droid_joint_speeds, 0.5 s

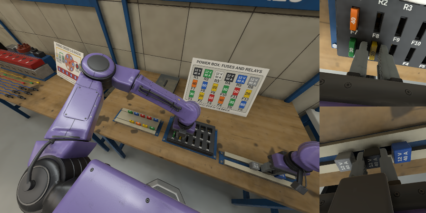R joints 155 78 7 119 -66 -81 54, 403 -385 44, 0 0 -100, 4 -100 0, 27. L joints 110 21 62 111 -57 -76 -73, 403 26 63, 0 0 -100, 4 -100 0, 22. Torso joints 732. Base. Head 22 51. Camera 121 29 623, 58 24 -78, 38 -92 0

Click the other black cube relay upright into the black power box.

[-0.35, -0.77, 0.52, 0.03, 0.47, 0.32, 1.03, 1.00, 0.31, 0.60, -0.29, 0.25, 0.05, -0.01, 0.63, 0.77, -0.001, 0.000, 0.000, 0.000, 0.00, 0.00]
